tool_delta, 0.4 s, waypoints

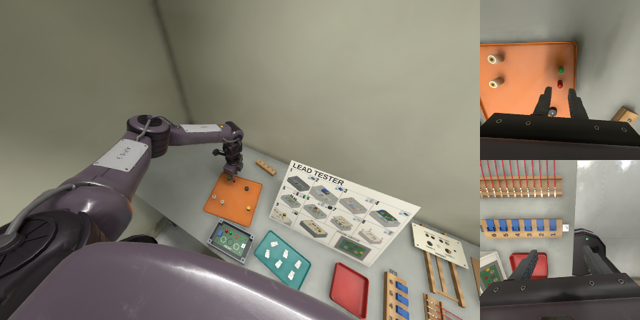R 446 593 -155, 0 100 0, -45 0 -89, 80. L -33 689 465, 0 100 0, 45 0 90, 29. Base. Head 20 50. Camera 755, 0 77 64, 100 0 0

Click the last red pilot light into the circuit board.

R500500500 L500500538499500500500 B500500500
